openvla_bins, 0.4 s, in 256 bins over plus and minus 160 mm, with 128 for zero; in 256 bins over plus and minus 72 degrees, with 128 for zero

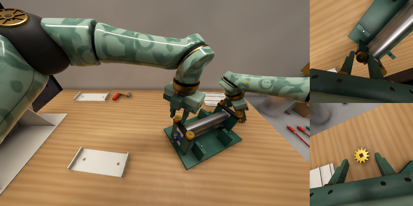R 437 51 529, 57 67 47, -19 66 -73, 66. L 84 52 375, 0 74 67, 77 43 -48, 33. Base. Head 1 42. Camera 446, 0 -74 -67

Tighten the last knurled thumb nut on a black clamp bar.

128 128 128 128 128 128 152 128 128 128 128 98 103 77 128 128 128 128 128
